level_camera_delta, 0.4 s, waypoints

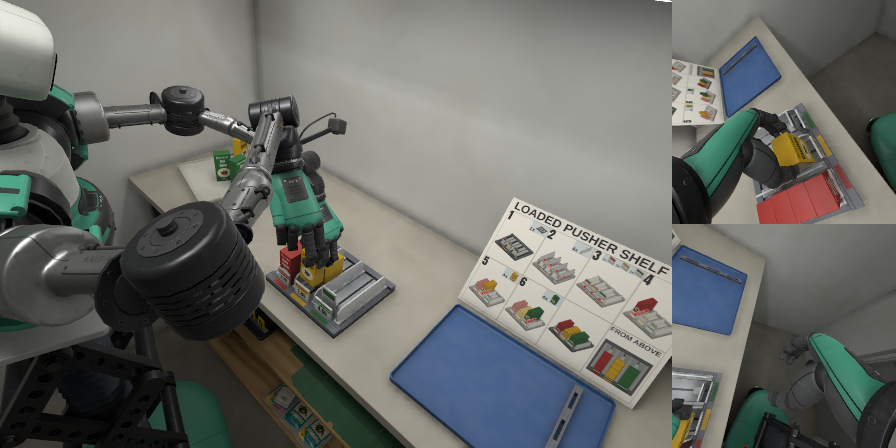R -30 439 522, -3 99 16, 42 16 -90, 51, tips 15 14 124, 24 80 126, 6 80 125, -10 40 66, -22 39 60. L -16 628 708, -18 98 8, -71 -18 68, 45, tips 15 -16 124, 25 -76 125, 7 -77 125, -11 -43 56, -22 -42 50. Base. Camera 772, 4 60 80, 100 -6 0

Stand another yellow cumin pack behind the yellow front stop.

R500500500500500500499t500500500i500501500m500501500r500500500l500500499 L499531499501500499486t505458485i497523494m498522492r500500500l501501501 B500500500
